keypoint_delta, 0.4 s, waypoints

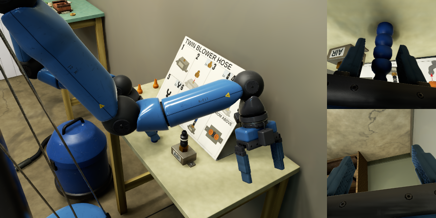R 249 595 593, 20 89 -41, 90 0 44, 94. L -33 737 937, 52 85 -6, 12 0 99, 52. Camera 779, -1 56 83, 100 1 0

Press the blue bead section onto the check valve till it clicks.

R501501500 L500501501493501448505500551
